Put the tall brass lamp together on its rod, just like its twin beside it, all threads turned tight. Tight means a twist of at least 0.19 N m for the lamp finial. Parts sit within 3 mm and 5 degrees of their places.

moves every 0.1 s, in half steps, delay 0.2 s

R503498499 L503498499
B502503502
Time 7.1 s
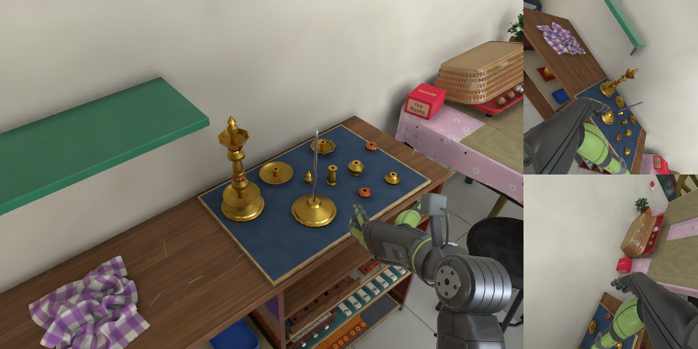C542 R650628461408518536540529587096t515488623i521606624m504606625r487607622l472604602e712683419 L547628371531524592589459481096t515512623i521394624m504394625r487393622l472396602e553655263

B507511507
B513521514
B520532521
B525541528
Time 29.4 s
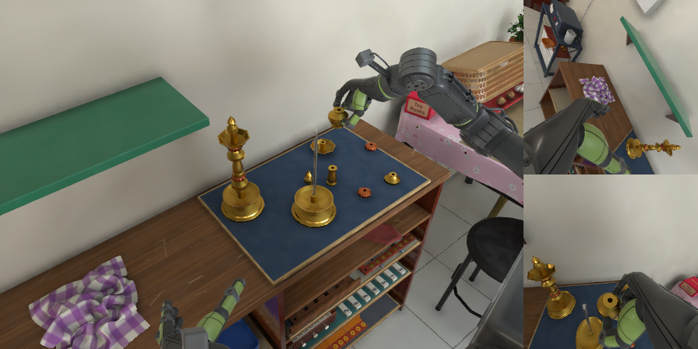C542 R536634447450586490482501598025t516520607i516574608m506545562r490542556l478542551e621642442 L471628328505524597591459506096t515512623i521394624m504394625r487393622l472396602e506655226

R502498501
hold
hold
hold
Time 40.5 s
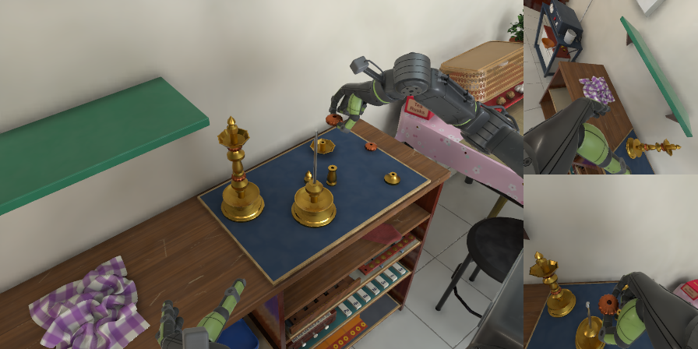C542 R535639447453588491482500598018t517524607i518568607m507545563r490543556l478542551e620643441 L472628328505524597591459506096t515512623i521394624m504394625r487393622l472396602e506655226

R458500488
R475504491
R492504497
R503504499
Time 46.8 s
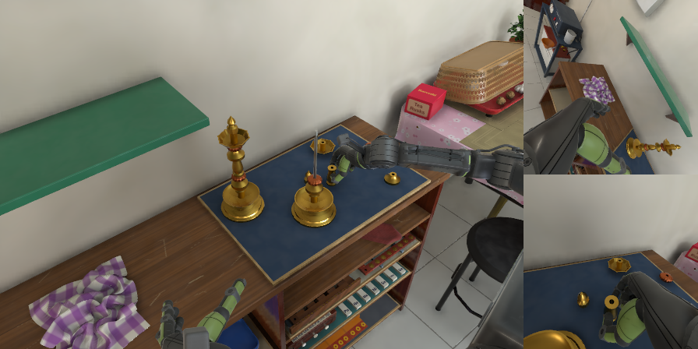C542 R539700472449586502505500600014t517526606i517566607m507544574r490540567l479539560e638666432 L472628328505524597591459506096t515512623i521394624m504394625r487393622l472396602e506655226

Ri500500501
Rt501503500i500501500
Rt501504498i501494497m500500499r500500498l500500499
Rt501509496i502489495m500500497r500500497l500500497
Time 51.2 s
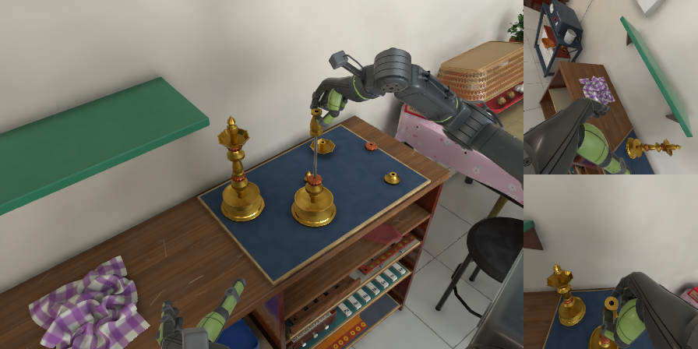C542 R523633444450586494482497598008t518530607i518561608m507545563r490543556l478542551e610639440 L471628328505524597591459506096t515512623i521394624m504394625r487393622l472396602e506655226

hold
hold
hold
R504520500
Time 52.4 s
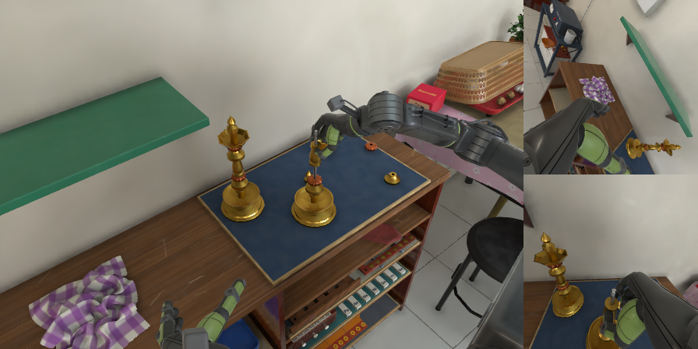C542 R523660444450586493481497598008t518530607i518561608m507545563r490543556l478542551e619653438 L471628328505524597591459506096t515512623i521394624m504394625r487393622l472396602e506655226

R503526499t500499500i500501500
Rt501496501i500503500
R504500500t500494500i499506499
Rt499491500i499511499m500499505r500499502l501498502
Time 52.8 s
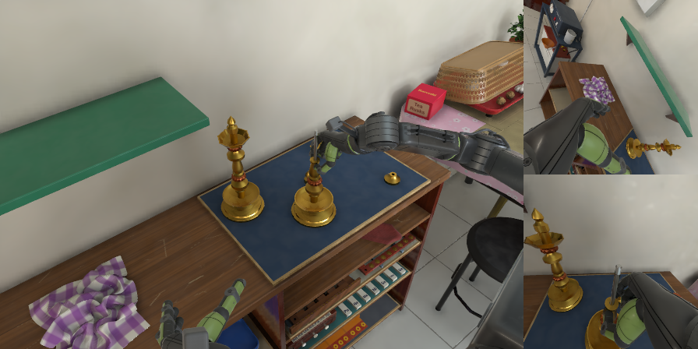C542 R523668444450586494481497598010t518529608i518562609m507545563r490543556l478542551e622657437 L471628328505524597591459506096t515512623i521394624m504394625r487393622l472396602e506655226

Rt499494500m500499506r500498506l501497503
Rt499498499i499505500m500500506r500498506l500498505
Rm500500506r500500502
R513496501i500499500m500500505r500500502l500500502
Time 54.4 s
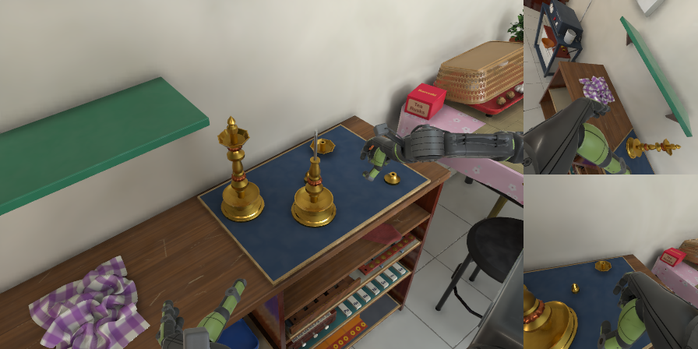C542 R561683456451587508514498599033t515514609i516580610m507543574r490541566l478539559e657652433 L472628328505524597591459506096t515512623i521394624m504394625r487393622l472396602e506655226

R587542530497534498500
R586540532498534499500
R583538533498532499500
R570530532498526499500
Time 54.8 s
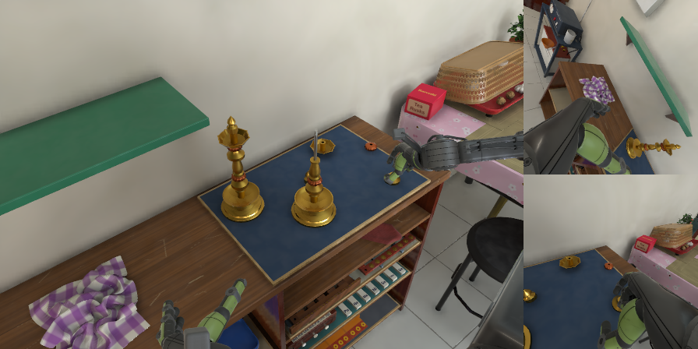C542 R580692463454587519537500593033t515514609i516580610m507543574r490541566l478539559e668645430 L472628328505524597591459506096t515512623i521394624m504394625r487393622l472396602e506655226

R551520524498520499500
R528510512
R509502505501504498500
hold
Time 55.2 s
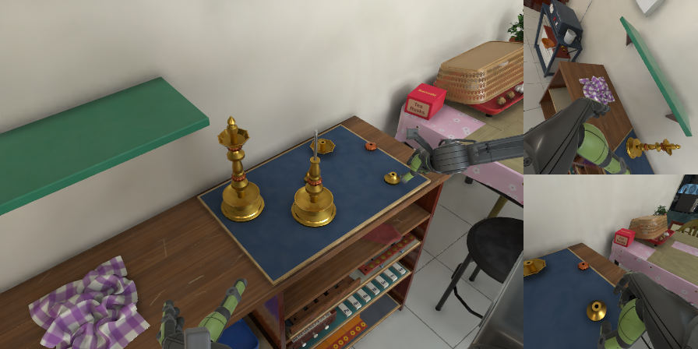C542 R591697468458587524550500586033t515514609i516580610m507543574r490541566l478539559e673640428 L472628328505524597591459506096t515512623i521394624m504394625r487393622l472396602e506655226

hold
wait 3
R498500499
R497500498
hold
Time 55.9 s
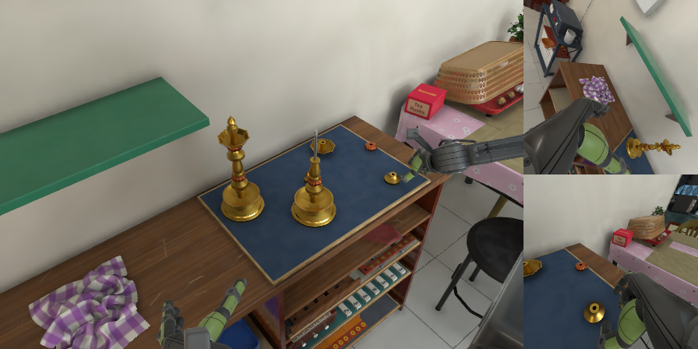C542 R591697469458587525551500586033t515514609i516580610m507543574r490541566l478539559e672640428 L472628328505524597591459506096t515512623i521394624m504394625r487393622l472396602e506655226

hold
hold
R487528506
R473556514497500501500
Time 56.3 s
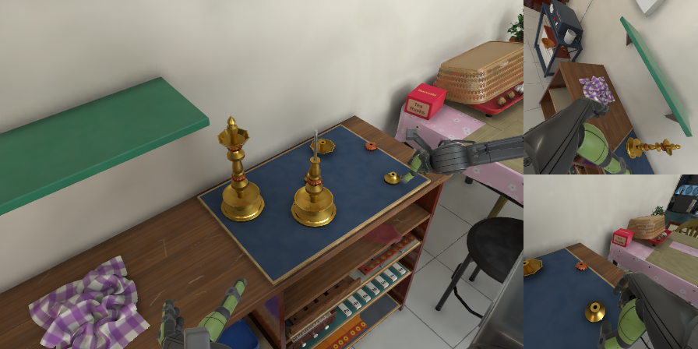C542 R591697468458587525551500586033t515514609i516580610m507543574r490541566l478539559e672641428 L472628328505524597591459506096t515512623i521394624m504394625r487393622l472396602e506655226

R468562518
R470548519
R478530512
R487514506
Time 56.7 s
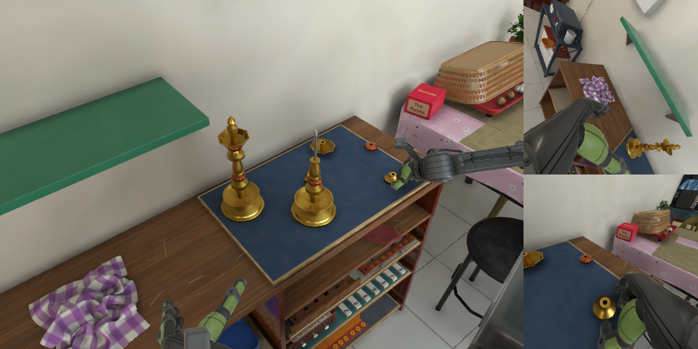C542 R585709472458588524551501586033t515514609i516580610m507543574r490541566l478539559e666652429 L472628328505524597591459506096t515512623i521394624m504394625r487393622l472396602e506655226

Rt501505499i501495499
Rt501505499
R496512502t501505499
Ri500495500
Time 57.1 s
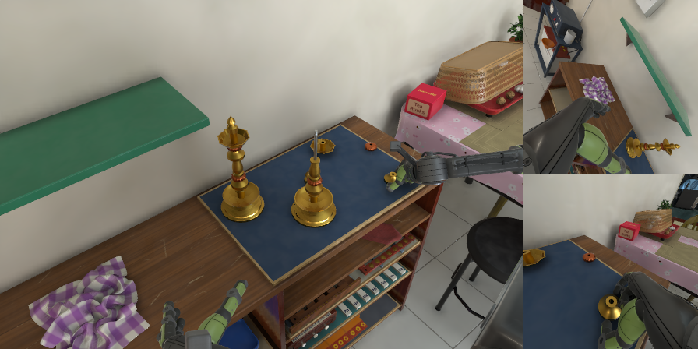C542 R584709472458587524551500586028t516516607i516577608m507543573r490541566l478539559e665654429 L472628328505524597591459505096t515512623i521394624m504394625r487393622l472396602e506655226

Rt501505500i500495500
Rt500501500
Rt500506499i501495499m500501500r500500499l501500499
Rt500513497i502489496m500500497r500500497l501500497
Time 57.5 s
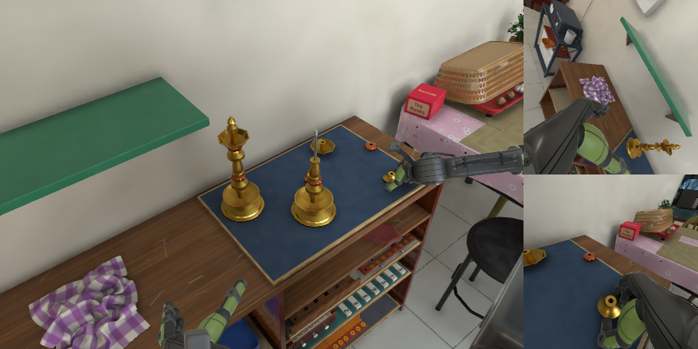C542 R584710473458587525551500586026t517518607i516574607m507543574r490541566l478539559e665654429 L472628328505524597591459506096t515512623i521394624m504394625r487393622l472396602e506655226

Rt501519495i503484494
Rm500500497r500500497l501500497
Ri503483494m500500497r500500497l501501497
Rm500500497
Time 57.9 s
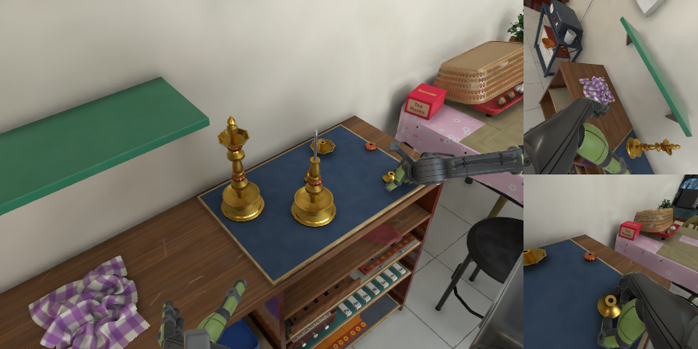C542 R583710472458587524551501586024t517519606i517574607m507543571r490541563l479539556e665654429 L472628328505524597591459506096t515512623i521394624m504394625r487393622l472396602e506655226

Rm500500497r500500497l500500498
Rm500500497l500500498
Rm500500497r500501497l500500498
R499504502
R496488500501498498500m500501498r500501498l500501499e499490506
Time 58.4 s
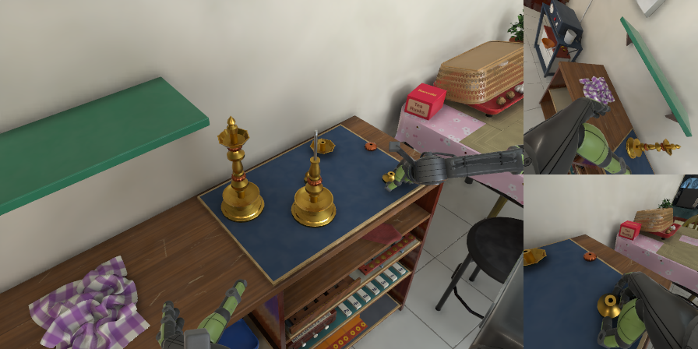C542 R583710472458587524551501586024t517519606i518574607m507543566r490540559l479540553e665654429 L472628328505524597591459506096t515512623i521394624m504394625r487393622l472396602e506655226

R490466496501494498500
R477432491502486501500
R465410481499480502500i502483493m500501499r499501499l500501499
R457402474500476500500t503516495i502485494
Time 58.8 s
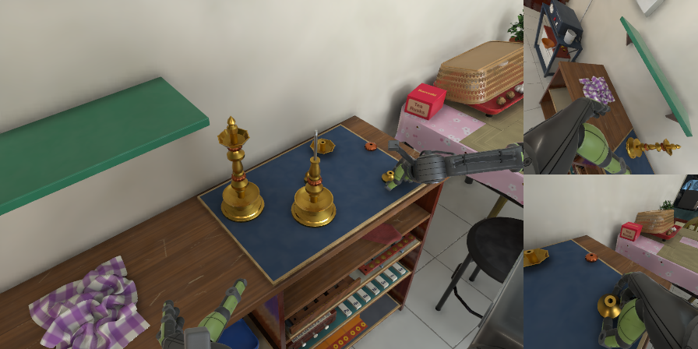C542 R582706472458588523548500588024t515520607i518574608m507544564r490542557l478541552e665651430 L472628329505524597591459506096t515512623i521394624m504394625r487393622l472396602e506655226

R452404471500474500500t503518494i502483493r500501499
R448408470500474500500
R445412471500476500500
R443414470499476502500
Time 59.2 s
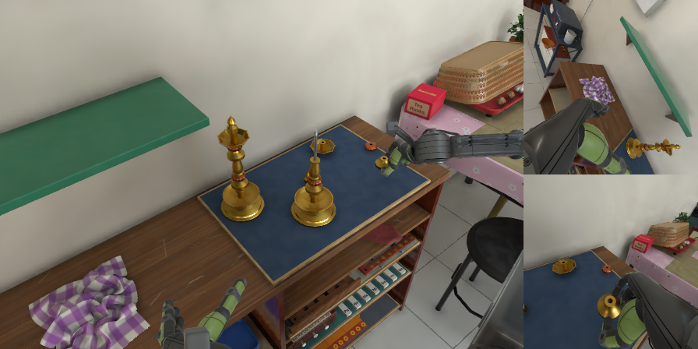C542 R572686466454588515532501595025t515520607i517574608m507545563r490542556l478542551e661649433 L472628328505524597591459506096t515512623i521394624m504394625r487393622l472396602e506655226

R442416469499474502500e448498520
R441416466500474500500e444492522
R441416466500474500500
R438418467501476503500
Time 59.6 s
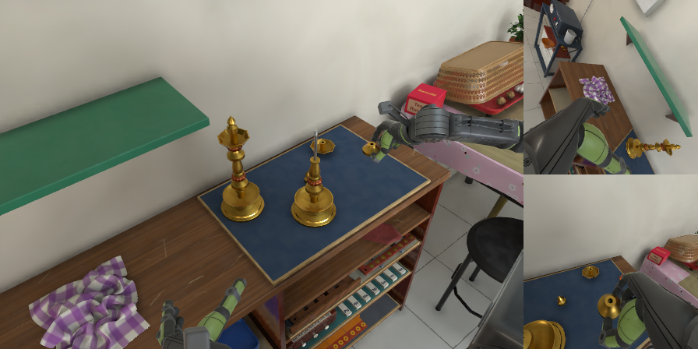C542 R559668460452588506514501599025t515520607i517574608m507545563r490543556l478542551e650648437 L472628328505524597591459506096t515512623i521394624m504394625r487393622l472396602e506655226

R438418467501476503500
R439420465500476500500
R441422466500476500500
R450436471499478502500
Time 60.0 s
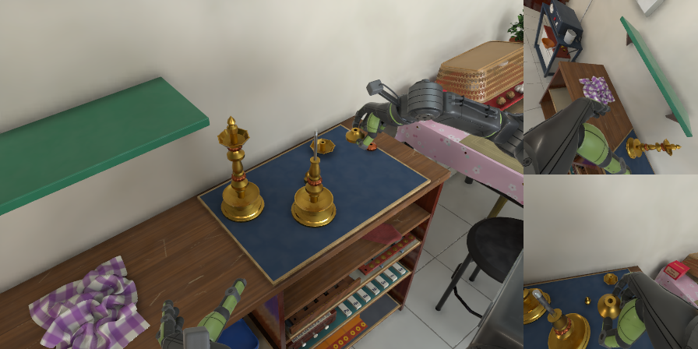C542 R546651452452587497496501600025t515520607i517574608m507545563r490543556l478542551e634646441 L472628328505524597591459506096t515512623i521394624m504394625r487393622l472396602e506655226

R464452478499484502500
R482472487
R496488495
hold
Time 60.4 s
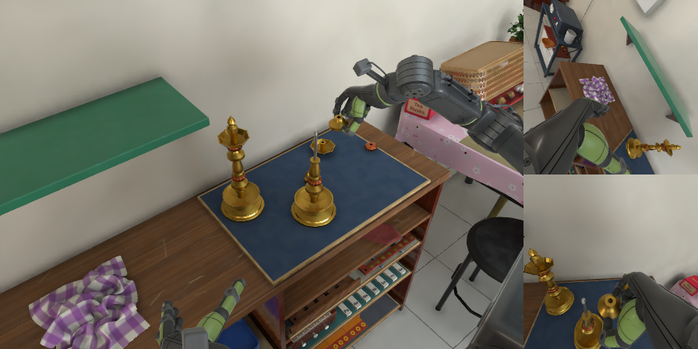C542 R536639447453587490482502598025t515520607i517574608m507545563r490543556l478542551e623642442 L471628328505524597591459506096t515512623i521394624m504394625r487393622l472396602e506655226

hold
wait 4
R506496499
R507496500
hold
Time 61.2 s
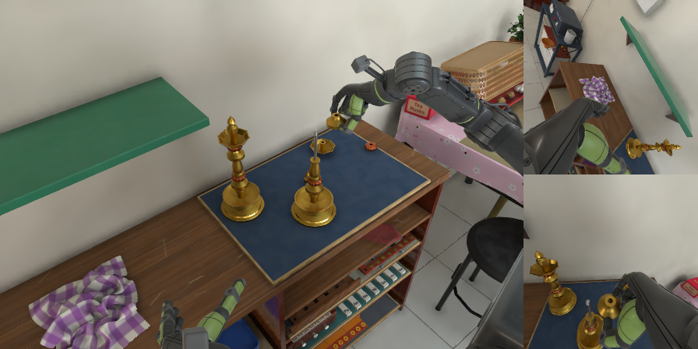C542 R536639447452587490482502598025t515520607i517574608m507545563r490543556l478542551e623642442 L471628328505524597591459506096t515512623i521394624m504394625r487393622l472396602e506655226

hold
Rt504518493
R498498499
R480496495498500503500
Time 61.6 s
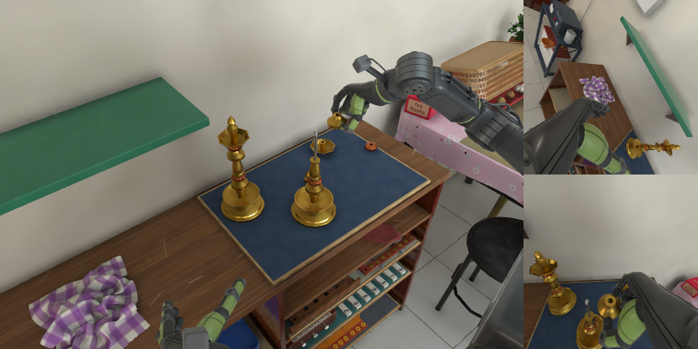C542 R536639447452587490482502598025t515520607i517574608m507545563r490543556l478542551e623642442 L472628328505524597591459506096t515512623i521394624m504394625r487393622l472396602e506655226

R460496492497500505500
R448496489497500505500
R451498488499500502500
R470502491
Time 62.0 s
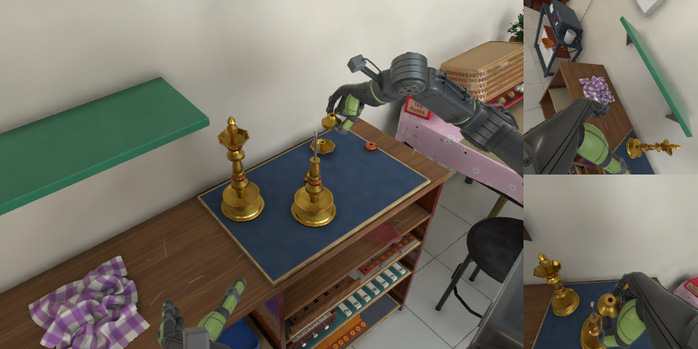C542 R530638446450586488482503598025t517520607i516574608m507545563r490543556l478542551e617642441 L472628328505524597591459506096t515512623i521394624m504394625r487393622l472396602e506655226

R490504496500500500500
R503506499
R504508500
R504510500
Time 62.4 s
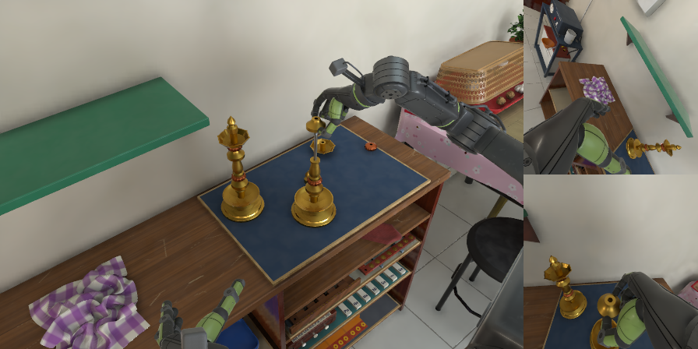C542 R524640444450586488482503598025t517520607i516574608m507545563r490543556l478542551e613643440 L471628328505524597591459506096t515512623i521394624m504394625r487393622l472396602e506655226

R503512499
R503508499
hold
hold
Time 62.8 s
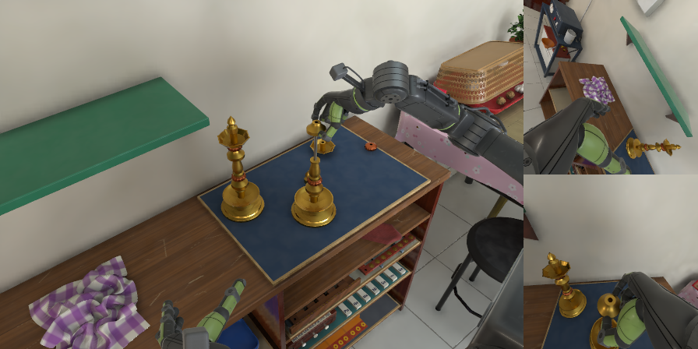C542 R524642444450586488482504598025t517520607i516574608m507545563r490543556l478542551e614644440 L471628328505524597591459506096t515512623i521394624m504394625r487393622l472396602e506655226

R503520499
R503546499e520520498
R503560499t501517494
R503558502
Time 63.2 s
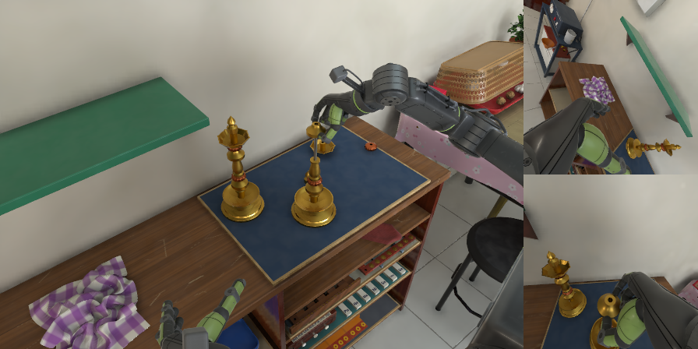C542 R524646444450586488482503598025t518520607i516574608m507545563r490543556l478542551e616647440 L471628328505524597591459506096t515512623i521394624m504394625r487393622l472396602e506655226

R503560502
R502556501t501513496i502487495
R502540501t501505499i501495499
R503520499t500499500i500501500
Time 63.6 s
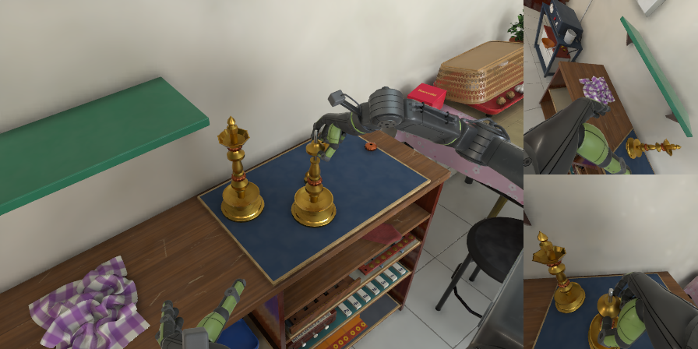C542 R524659444450586488482503598025t517520607i516574608m507545563r490543556l478542551e620653438 L471628328505524597591459506096t515512623i521394624m504394625r487393622l472396602e506655226

R503504499t499497500i500504500
Rt499495500i499506501
Rt499493503i499507504m500499505r500500503l500499504
Rt499496502i499503502m500499506r500499504l500499503
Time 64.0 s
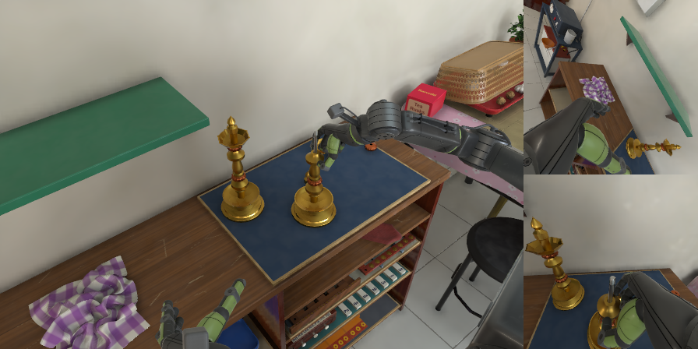C542 R524663444450586488482503598028t516518607i516576608m507545563r490543556l478542551e621654438 L472628328505524597591459506096t515512623i521394624m504394625r487393622l472396602e506655226

R504498500m500500506r500498507l501498505
R515496502m500500506r500499504l500500503
R529492506t500501500m500499505r500500503l500500503
R547484508r500500502l500500503
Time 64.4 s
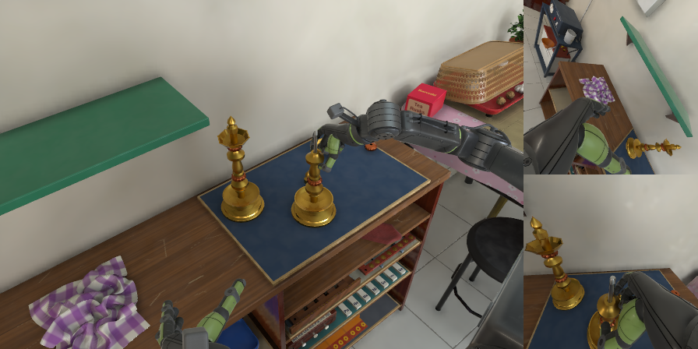C542 R524663444450586488482503598035t515513609i515581610m507544569r490541562l478540555e622654438 L471628328505524597591459506096t515512623i521394624m504394625r487393622l472396602e506655226

R560480514i500499500r500499503l501499503
R568492530500508500500t500503500i500496499r500499502l501499501e568482504
R573510550500516500500t500501500i500499500r500500502l501500501
R571526563500522500500t500504500i500497499r499500500l500500499
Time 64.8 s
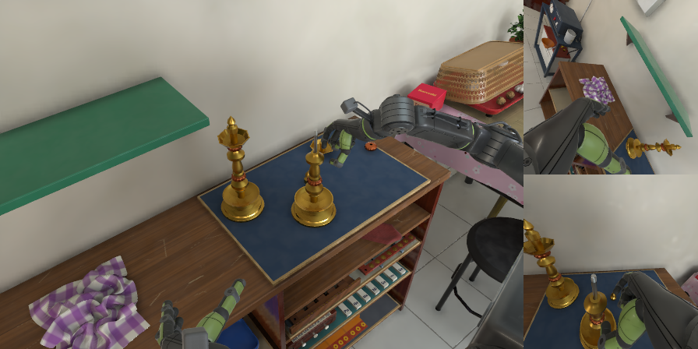C542 R534661447450586488482503598033t515514609i515580610m507543574r490540565l479539559e633652439 L471628328505524597591459506096t515512623i521394624m504394625r487393622l472396602e506655226

R569534571502526501500t500500499i500501499r500500501l500500501
R564542575502528501500
R561544576502528501500t500498499
R560546575503528499500
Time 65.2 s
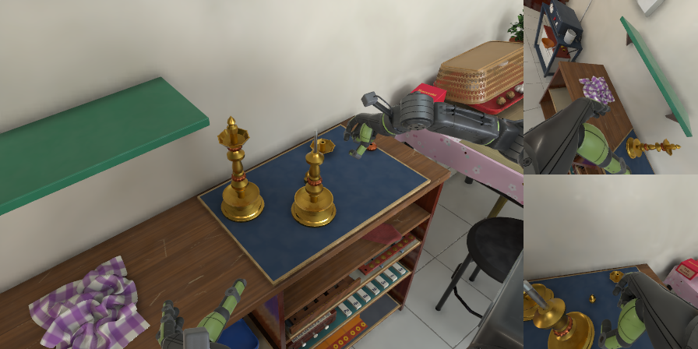C542 R549667461449586497499503600030t515516609i516578609m507543574r490540566l479539559e648651437 L472628328505524597591459506096t515512623i521394624m504394625r487393622l472396602e506655226

R559546576503528499500e539488491
R557548575502528501500e529492492
R557548575502528501500e521498492
R556548577502528501500
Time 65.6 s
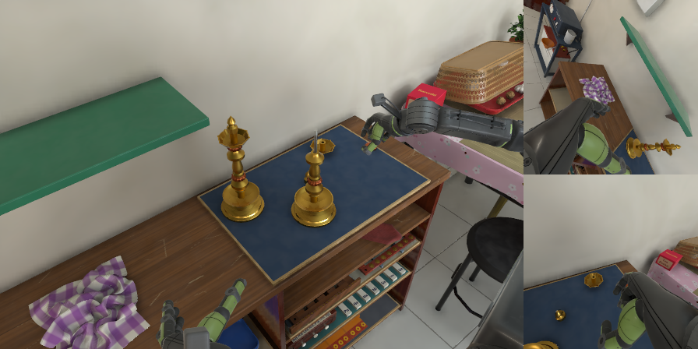C542 R562677477449586509520501598032t515515608i516579609m507543574r490540566l479539560e657649434 L472628328505524597591459506096t515512623i521394624m504394625r487393622l472396602e506655226

R556548577502530501500
R552550575500530500500
R549548573501528498500
R542540561503522499500
